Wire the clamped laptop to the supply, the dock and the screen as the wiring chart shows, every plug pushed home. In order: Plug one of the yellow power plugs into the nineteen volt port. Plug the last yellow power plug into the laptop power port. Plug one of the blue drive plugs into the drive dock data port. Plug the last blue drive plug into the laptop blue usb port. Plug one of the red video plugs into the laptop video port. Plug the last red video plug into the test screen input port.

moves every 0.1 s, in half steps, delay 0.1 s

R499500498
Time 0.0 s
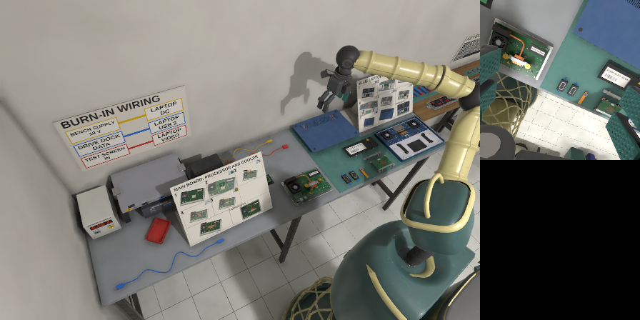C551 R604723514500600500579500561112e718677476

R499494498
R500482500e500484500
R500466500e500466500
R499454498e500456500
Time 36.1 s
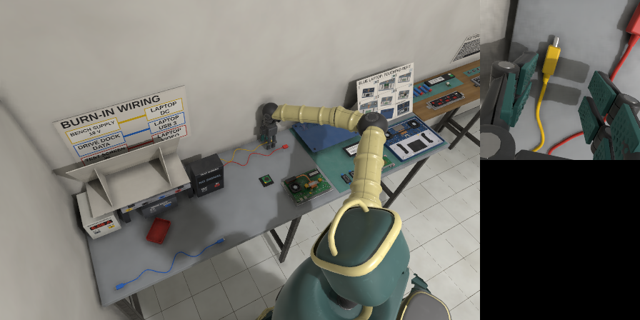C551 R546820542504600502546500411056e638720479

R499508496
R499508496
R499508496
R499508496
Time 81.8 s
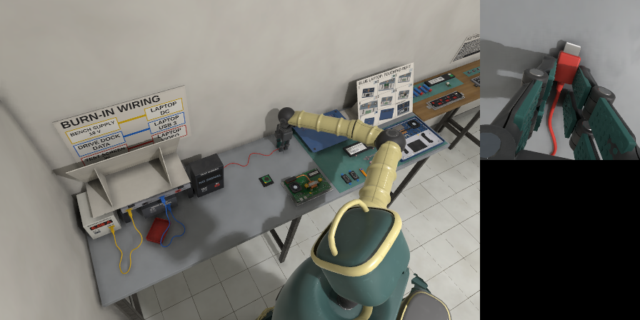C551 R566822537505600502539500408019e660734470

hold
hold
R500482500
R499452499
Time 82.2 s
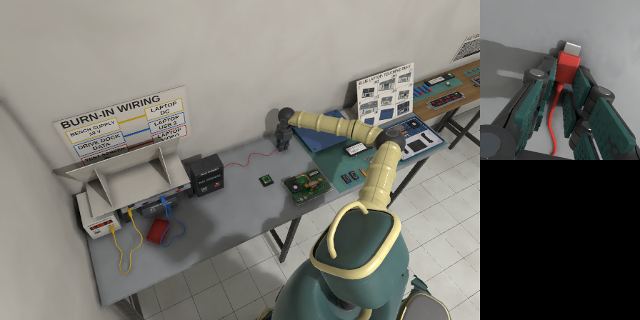C551 R566822537505600502539500408019e659734470

R492416491500496500500
R483392480500490500500
R465380467500480497500
R452378452500472497500
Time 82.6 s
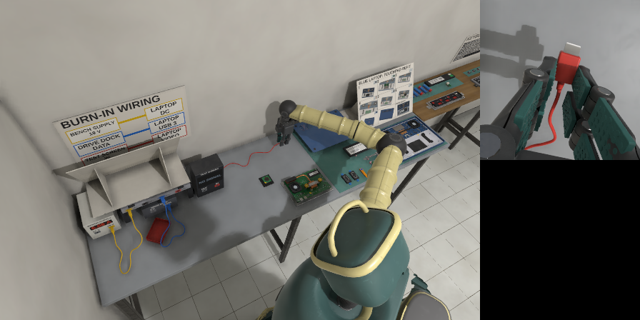C551 R564806536504600502542500409019e662739468

R444376443500470497500
R441376440499468498500
R439380431499468498500
R438388421500468500500e481460509
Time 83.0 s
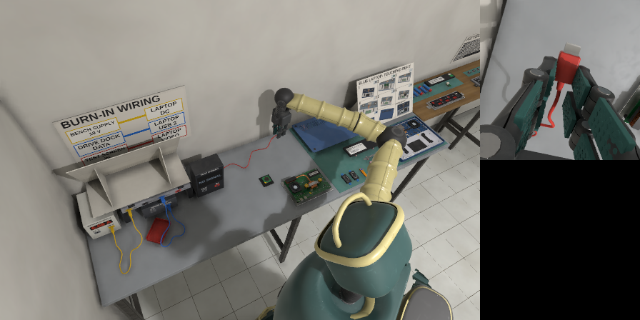C551 R555781527504600503560500420019e659729470

R440398411500468500500
R441408403499466499500
R444422394499468499500
R446436388500470500500
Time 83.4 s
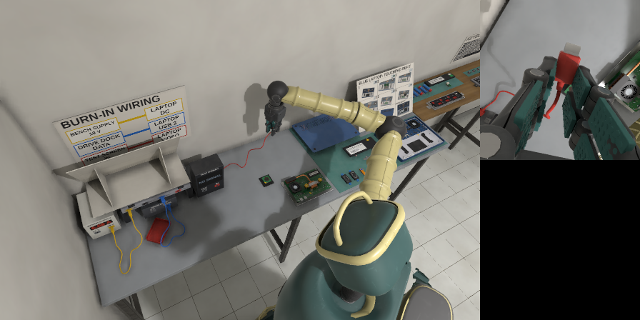C551 R543760509504600505577500437019e653717472

R451452384499472501500
R455460380497472500500
R459470381497472500500
R462474381496474501500
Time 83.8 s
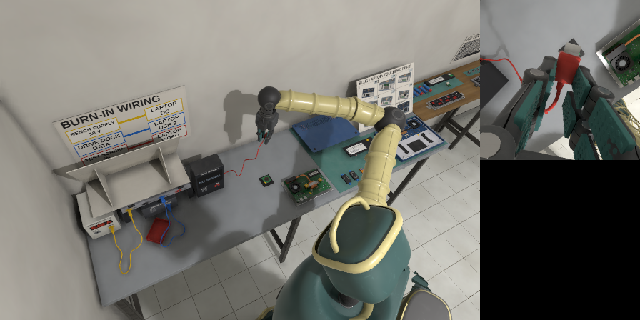C551 R532748483503600506589500455019e648706472

R465478382497474503500
R468482385497474503500
R465484379496474501500
R459480368497472500500
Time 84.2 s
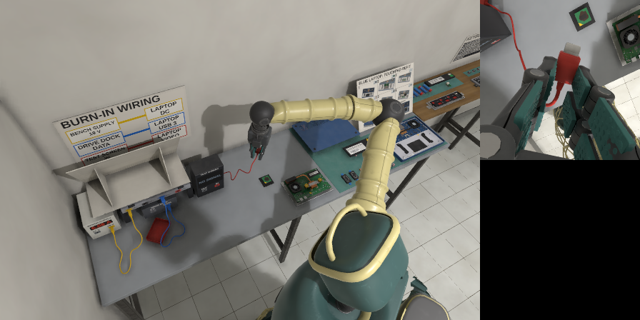C551 R524743458501600507596500473019e641694472

R459484363499472499500
R458492361499474499500
R451506369497472500500e416436489
R445522386497470503500
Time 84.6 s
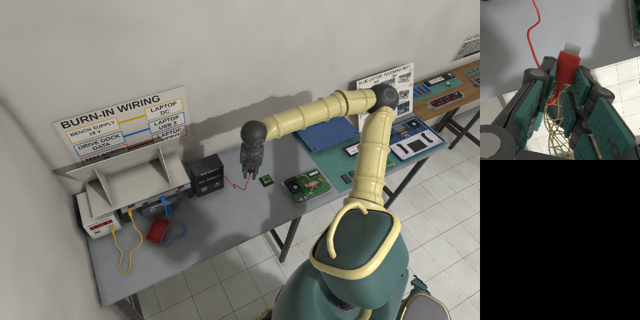C551 R515740430501600507600499492019e626676469

R427548420497472503500
R408568447496472501500
R394580476497474500500e372478491
R394584503499478501500e383494494
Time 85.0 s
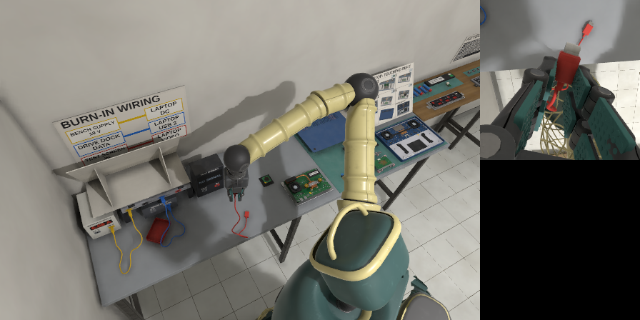C551 R500749412500600506599499513019e601665467

R399586522500480503500
R402586531500480503500
R402586534500480503500
R400588532500482503500
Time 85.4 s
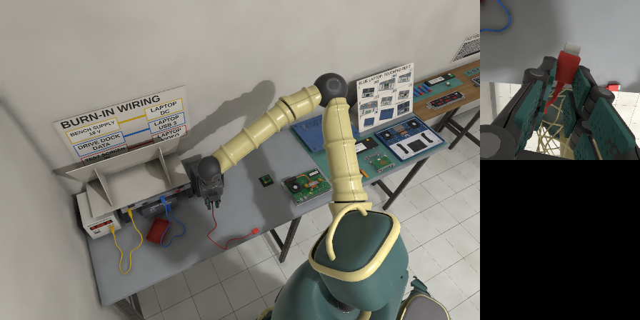C551 R478767415500600505596499529019e576667466

R400586532503482503500
R403582535503482503500
R418570543500488503500
R439552549500492503500
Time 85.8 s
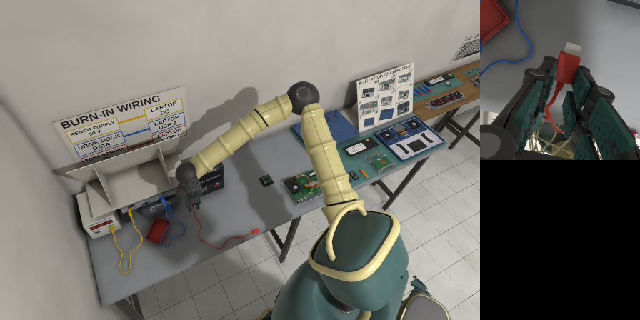C551 R456785423499600505591499541019e556677466

R459534547
R474520537
R486508520
hold
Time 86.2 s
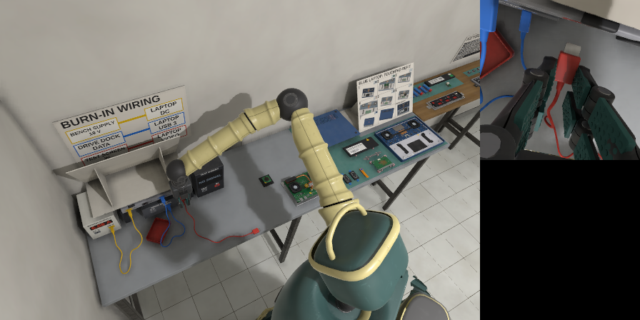C551 R446793432497600505590500544019e550684467

hold
hold
hold
hold
R501502502
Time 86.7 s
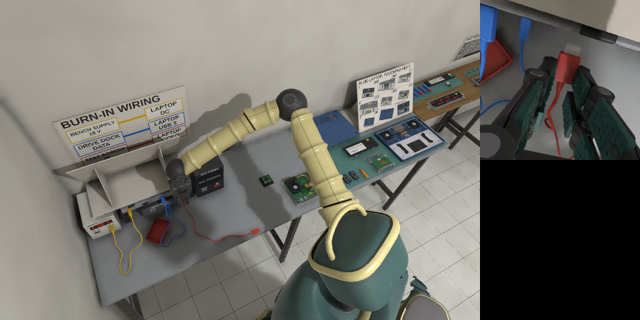C551 R446794433497600505590500544019e550684467

R503502503
R504502505
R503502503
hold
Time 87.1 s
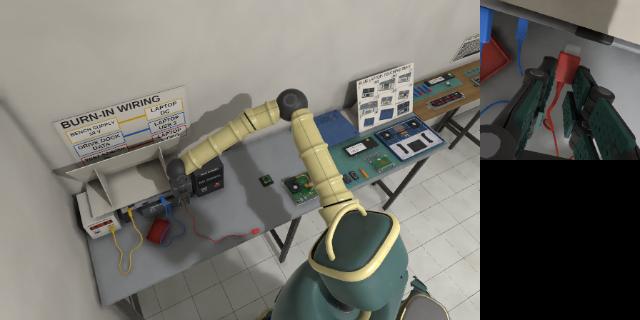C551 R446794434497600505590500544019e550684467

hold
hold
R499496499
R495494497500498500500
R492492497
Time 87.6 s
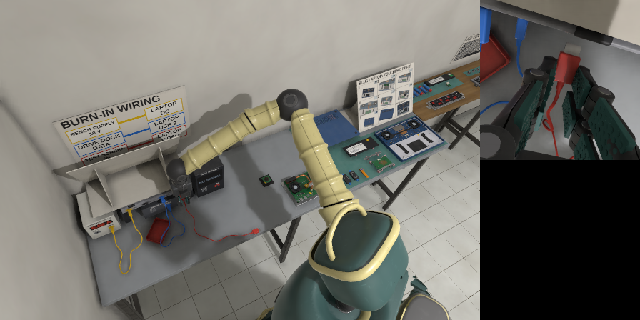C551 R446794434497600505590500544019e550684468

R492494499
R493496501
R496498504
R495500507
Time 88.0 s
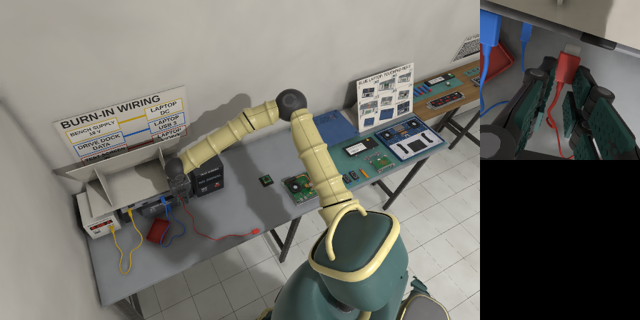C551 R445793434497600505589500545019e549684467

R495500510
R495498510
R494498511
R492498512503500500500
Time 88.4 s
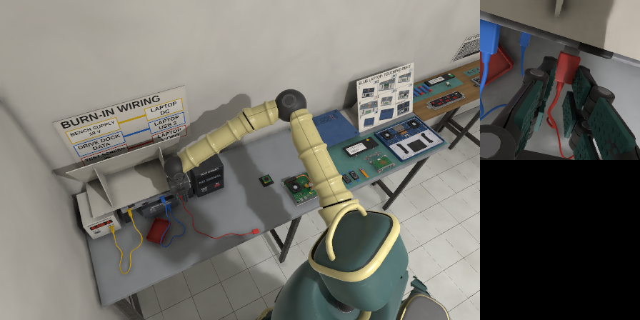C551 R444793436497600505589500545019e549685467

R491498514
R490498516
R489498518
R490498516
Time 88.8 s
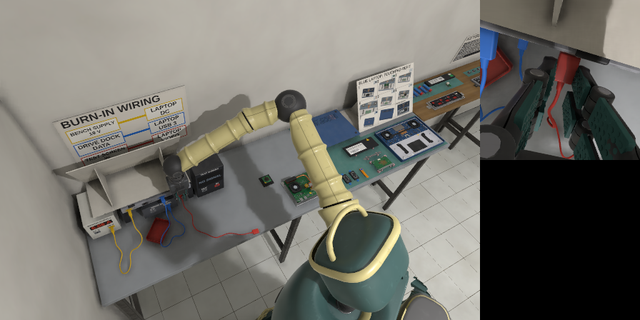C551 R443793437498600505589499545019e549685467

R487498519
R497500500501500502500
hold
hold
